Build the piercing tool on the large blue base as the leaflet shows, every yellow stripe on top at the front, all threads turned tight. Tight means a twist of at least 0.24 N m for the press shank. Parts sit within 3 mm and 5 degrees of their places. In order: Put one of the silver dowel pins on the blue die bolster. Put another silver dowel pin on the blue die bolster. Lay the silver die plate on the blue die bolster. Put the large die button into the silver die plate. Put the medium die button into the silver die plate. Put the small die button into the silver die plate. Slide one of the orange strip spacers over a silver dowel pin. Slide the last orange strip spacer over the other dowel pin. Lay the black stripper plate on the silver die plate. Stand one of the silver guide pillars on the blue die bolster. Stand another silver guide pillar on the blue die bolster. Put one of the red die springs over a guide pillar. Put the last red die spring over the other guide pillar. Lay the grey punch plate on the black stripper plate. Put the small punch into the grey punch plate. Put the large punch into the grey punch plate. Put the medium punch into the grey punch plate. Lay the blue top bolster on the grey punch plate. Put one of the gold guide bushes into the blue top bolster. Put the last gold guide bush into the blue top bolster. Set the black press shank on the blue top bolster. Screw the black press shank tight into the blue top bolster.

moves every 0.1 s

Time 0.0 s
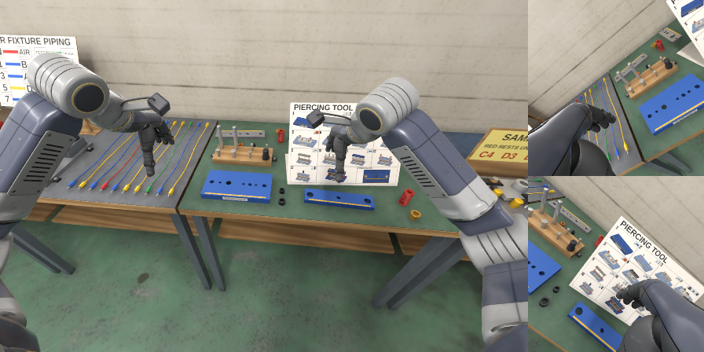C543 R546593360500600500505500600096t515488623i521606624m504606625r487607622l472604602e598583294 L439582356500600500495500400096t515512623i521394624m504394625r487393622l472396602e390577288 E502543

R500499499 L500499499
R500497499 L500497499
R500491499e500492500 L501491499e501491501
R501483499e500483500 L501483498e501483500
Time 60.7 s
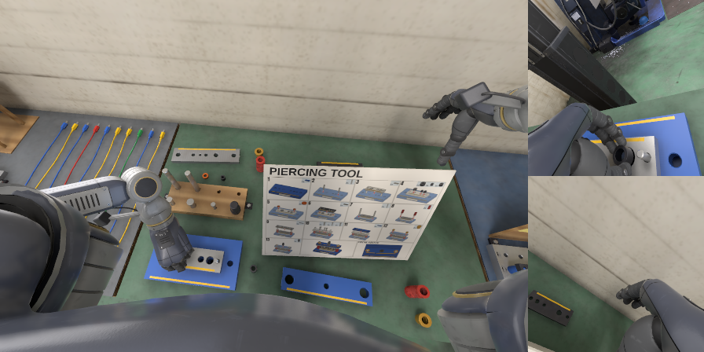C562 R589591321500600500515500599096t515488623i521606624m504606625r487607622l472604602e619591247 L443657274500600500464500593019t516474624i524440625m506441626r490457556l478458551e378574266 E508562

L501505498
L500504499
L500503499
L500502499
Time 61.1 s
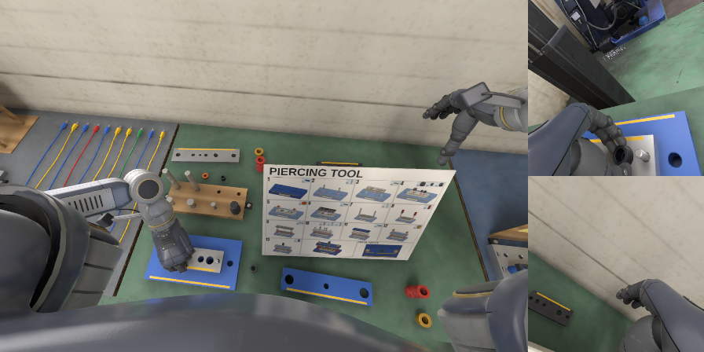C562 R589592321500600500515500599096t515488623i521606624m504606625r487607622l472604602e618591247 L443659274500600499464501593018t516474624i524440625m506441626r490457556l478458551e378575266 E508562

hold
hold
Lt500494499i499502499m500503499
L500500500t500499500i500500501m500501500
Lt500502500i500498500m500498500
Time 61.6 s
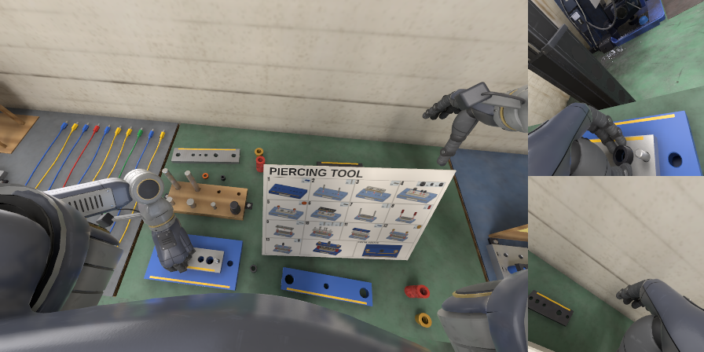C562 R589592321500600500515500599096t515488623i521606624m504606625r487607622l472604602e618591247 L443659274500600499464501593020t516475625i524439626m506441626r490457556l478458551e378576266 E508562

L500500499t500503500i500497500m500497500
Lt500503500i500496500m500496500
Lt500507500i500491500m500487500r500501502l500501501
Lt499510499i500489500m500485499r500500504
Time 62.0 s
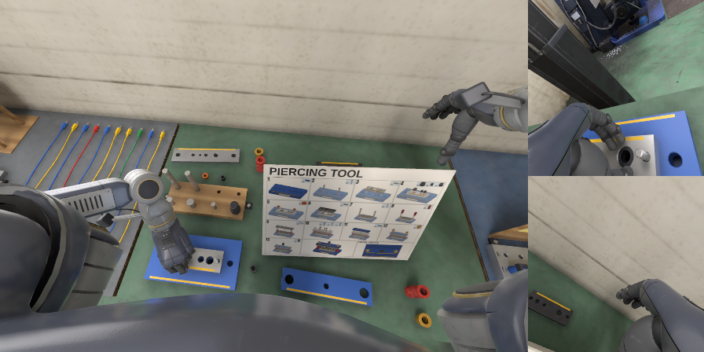C562 R589592321500600500515500599096t515488623i521606624m504606625r487607622l472604602e618591247 L443659274500600499464500593033t516480625i524433625m506432626r490458557l478459552e378576266 E508562

Lm500485499r500501504l501503504
Lt500501500m500494499l501502506
L500497499t500500501i500496500m500497500r500503504
L500491499t500498500r500502504
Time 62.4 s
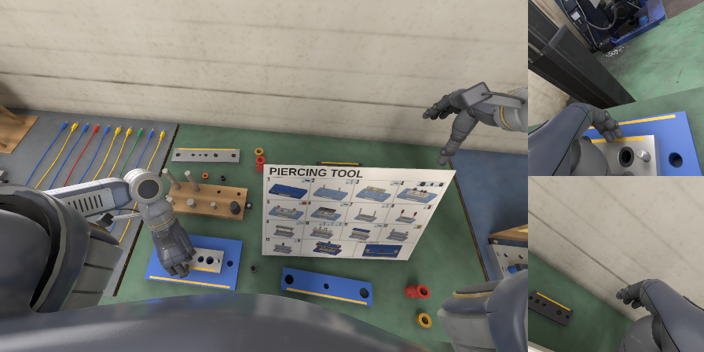C562 R589591321500600500515500599096t515488623i521606624m504606625r487607622l472604602e619591247 L443658274500600500464500593047t515485625i524425625m506422625r490460562l479461558e378575266 E508562

L506485498t500499500i500497500m500500501r500501504l500500502
L519481496r500500502
L534482495r500500502
L549488493
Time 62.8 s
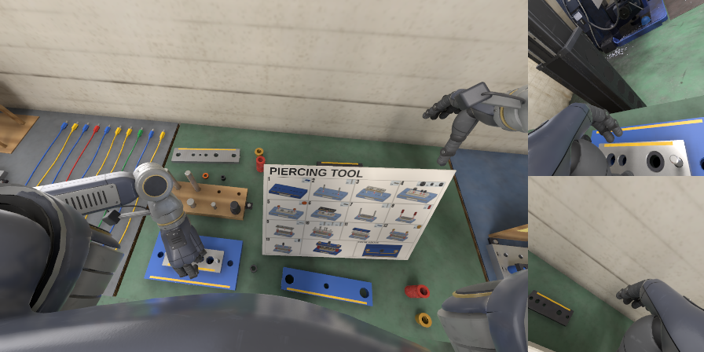C562 R589591321500600500515500599096t515488623i521606624m504606625r487607622l472604602e619591247 L454651273500600500464500593047t515484624i524423625m506423626r490460566l478461559e380577271 E508562

L558495492
L561500492501499499500
L560505492
L555511491
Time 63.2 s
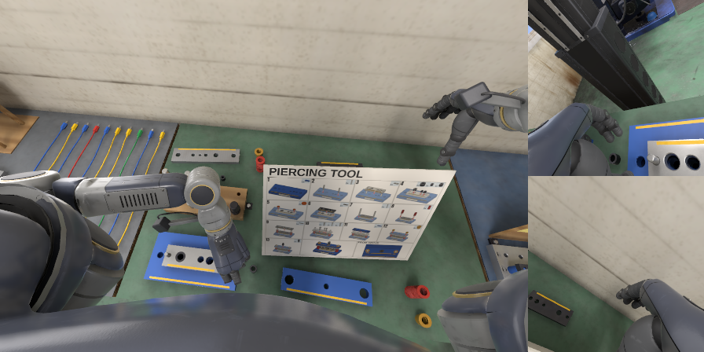C562 R589592321500600500515500599096t515488623i521606624m504606625r487607622l472604602e618591247 L480652269500600500463500593047t515484624i524423625m506423626r490460566l478461559e396594289 E508562

L545517492
L530522495
L516522497
L505518499
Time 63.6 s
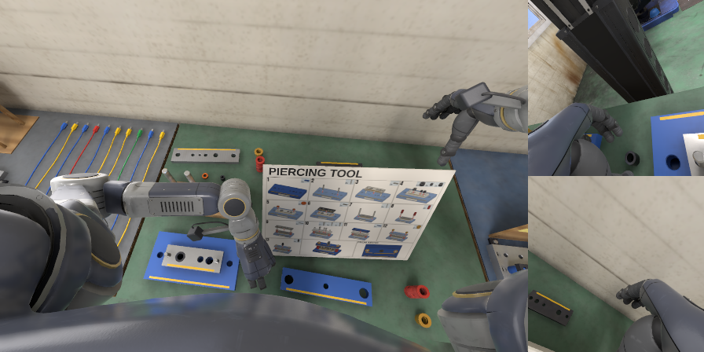C562 R589592321500600500515500599096t515488623i521606624m504606625r487607622l472604602e618591247 L492661267500600500463500593047t515484624i524423625m506423626r490460566l478461559e409604294 E508562

L500512500
hold
hold
hold
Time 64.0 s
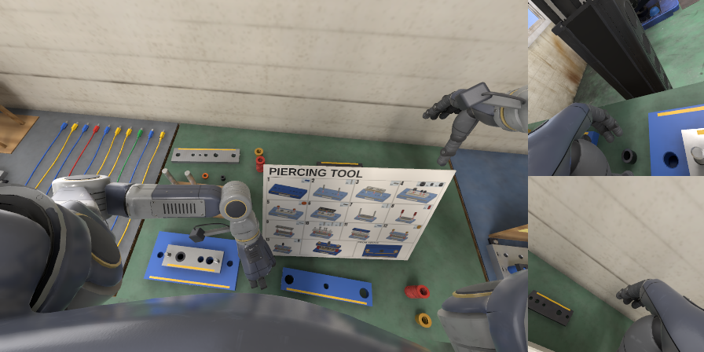C562 R589592321500600500515500599096t515488623i521606624m504606625r487607622l472604602e618591247 L492663267500600500463500593047t515484624i524423625m506423626r490460566l478461559e410605294 E508562

L499506499t500495500i500505500m500506500
L498512499
L499513499t500495500i500505500m501506500
L499510499t500496500i500505500m501506500
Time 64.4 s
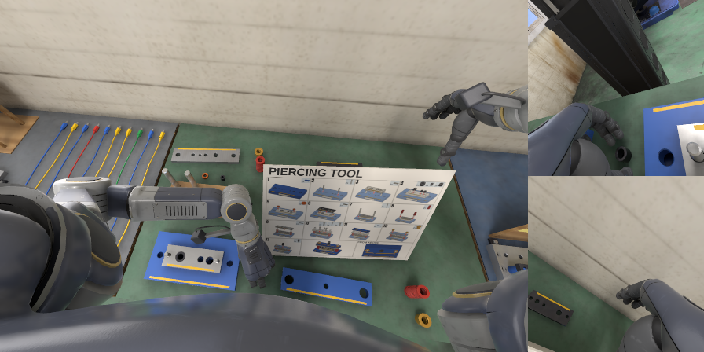C562 R589592321500600500515500599096t515488623i521606624m504606625r487607622l472604602e618591247 L492667267500600500463500593036t515479624i524428625m506429626r490460566l478461559e410605293 E508562

L499506499t500496500i500505500m500506500
L500502499500500500500t500496500i500505500m500506500
Lt500496500i500505500m500506500
Lt500496500i500505500m500506500
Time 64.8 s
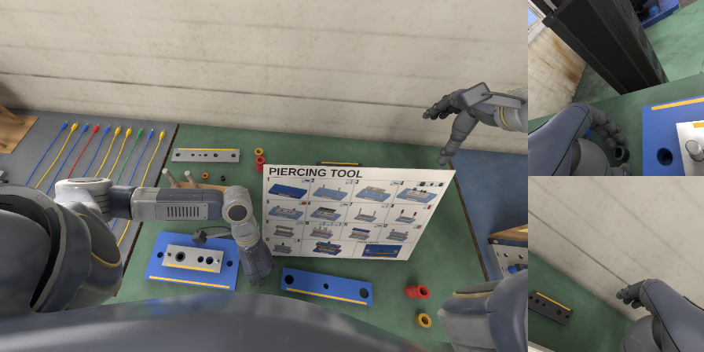C562 R589592321500600500515500599096t515488623i521606624m504606625r487607622l472604602e618591247 L492669267500600500463500593024t515474624i524434625m507437626r490460566l478461559e410606293 E508562

Lt500495500i500505500m500506499
Lt500495500i500505500m500506499
Lt500495500i500505500m500506500
Lt499500500i500506500m500501500
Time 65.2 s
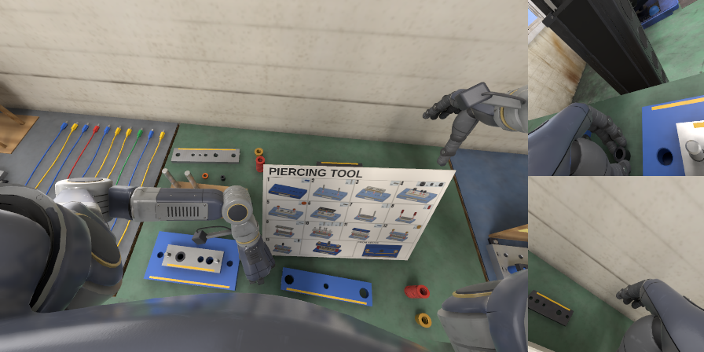C562 R589592321500600500515500599096t515488623i521606624m504606625r487607622l472604602e618591247 L492668267500600500463500593015t516471625i524440626m507442626r490460566l478461559e410606293 E508562

Li500506500
Li500506500m500499499
Lt501492498i499501499m500504499
Lt501489498i499501499m500505499r500500497l501499498
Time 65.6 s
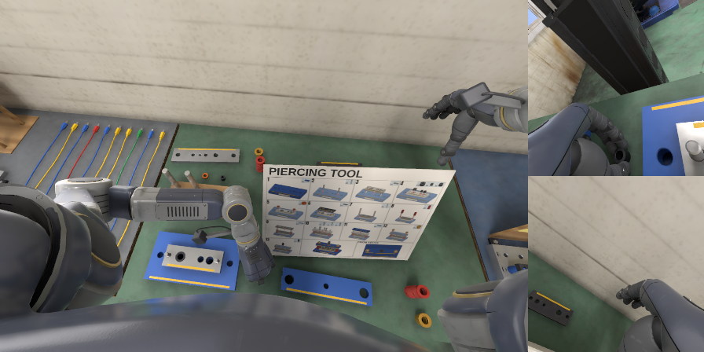C562 R589592321500600500515500599096t515488623i521606624m504606625r487607622l472604602e618591247 L492668267500600500463500593014t515471625i524443626m507442626r490460566l478461559e410606293 E508562

Lt501492498i499500499
Li499502499r500500497l501500497
L499499499t501492498i499504498m499505498r500500497l500500498
L499494499l500500498
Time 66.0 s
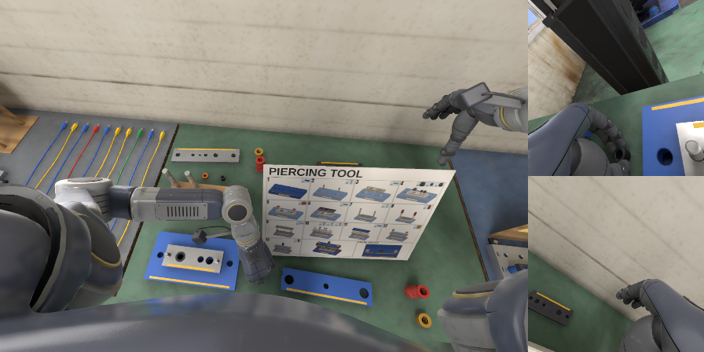C562 R589592321500600500515500599096t515488623i521606624m504606625r487607622l472604602e618591247 L492668267500600500463500593013t515470624i524442625m506442626r490460562l479461556e410606293 E508562

L499488499r500499497l500499498
L499480499l500499498
L498473499500501500500r500499498
L497463500500503500500
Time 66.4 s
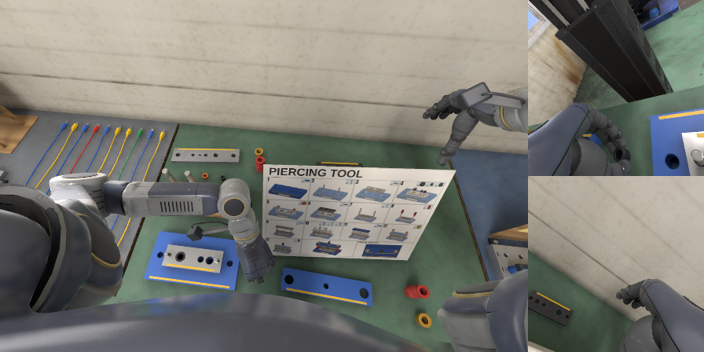C562 R589592321500600500515500599096t515488623i521606624m504606625r487607622l472604602e618591247 L492658267500600500464500593013t516470624i524442625m506443626r490459559l478459554e409604294 E508562

L494454500500505500500
L487449501500506500500t500491498r500499499l500500499
L478450502500507501500t500490498m500505497l500499499
L469462503500508501500m500506497r500499498l500499498
